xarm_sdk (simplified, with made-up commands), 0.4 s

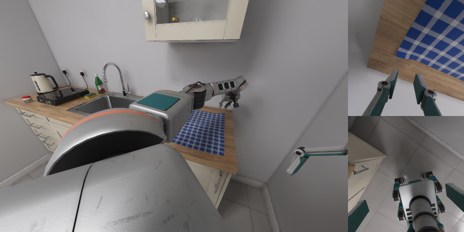R 416 44 1132, 0 0 -100, 0 -100 0, 144. L 771 668 990, 28 50 -82, -87 49 0, 34. Camera 87 82 1392, 35 78 -51, 91 -41 0
right.set_servo_cartesian([416.5, 43.7, 1132.0, -180.0, 0.1, 0.0])
right.set_gripper_position(849)
left.set_servo_cartesian([771.5, 668.2, 990.2, -179.9, 34.8, -119.4])
left.set_gripper_position(202)

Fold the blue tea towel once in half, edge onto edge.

right.set_servo_cartesian([416.5, 43.8, 1132.0, -180.0, 0.1, 0.0])
right.set_gripper_position(850)
left.set_servo_cartesian([740.3, 701.7, 1011.5, -172.2, 28.9, -111.3])
left.set_gripper_position(292)
